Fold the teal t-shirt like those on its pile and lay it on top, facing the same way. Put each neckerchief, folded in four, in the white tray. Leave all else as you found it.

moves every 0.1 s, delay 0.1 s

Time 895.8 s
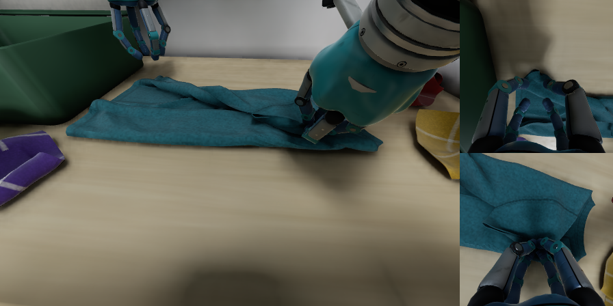C545 R530532297505587549583524450000t500494624i507500623m500507623r490500622e587466309 L458523353500600500576500565034t500524624i524500623m500476623r476500623e420467291 E492545

Ri464500465m500465466 L501501500
Rt500521483i472500476m500473477r527500479e499496501 L501503500
Rt500503494i493500493m500493493r508500494e497493501 L502506500
R500499498501500500500t500489498i510500499m500509499r493500500e496492502 L502508501
R500500498t500487500i512500501m500512501r491500502e495495501 L502509501
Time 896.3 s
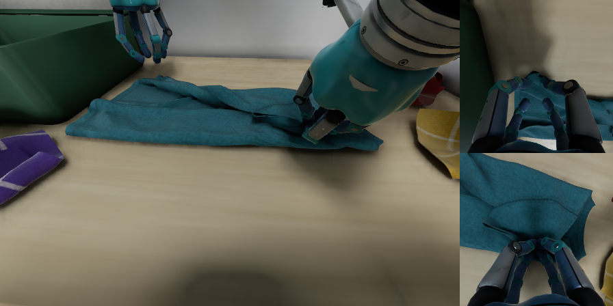C545 R530532297505587549583524450002t500493623i508500622m500508622r489500622e586465309 L459526353500600500576500565034t500524624i524500623m500476623r476500623e420468291 E492545

Rt500487501i513500502m500512502r491500502e494491501 L502510500
R499499498t500494501i507500501m500507501r495500501e488478502 L501511500
Rt500499500i502500500m500502500e481467501 L501512500
Re479464499 L501512500
Rt500503499i496500499m500496499r504500499e480469497 L500511500
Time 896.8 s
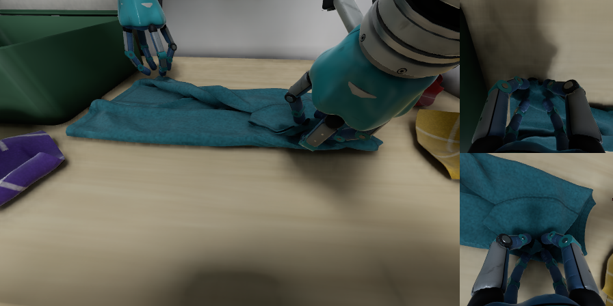C545 R530533297505587550583524450026t500480623i520500623m500520623r481500623e580455310 L460533354500600500576500565034t500524624i524500623m500476623r476500623e423471292 E492545

R501499498t500506497i491500496m500491496r509500496e483473497 L500510499
Rt500508497i488500495m500489495r512500495e483475496 L500508499
R500498498t500505498i492500497m500493497r508500497e486483496 L500506499
Rt500502500i497500500m500498500r503500500e492489498 L500505499
Rt500499501i502500501m500501501r499500501
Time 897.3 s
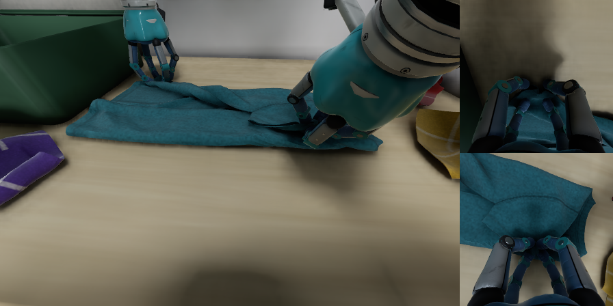C545 R530533296505587550583524450010t500487620i509500619m500510619r490500620e570441308 L460537354500600500576500565034t500524624i524500623m500476623r477500623e424474291 E492545

Ri503500501m500502501r498500501
Rt500499501i503500502m500502502r498500501
Rt500498501i503500502m500503502r497500502
Lr499500500
hold
Rm500501501
Ri501500501m500501501
Rr499500501 Lm500499501r499500501
Rm500501500 Lt500495500i496500500m500503501r503500501
R500497499498500501500t500500501r499500500 Lt500494500i495500500m500504501r504500501
R500495499496500501500 Lt500494499i495500500m500505500r504500500
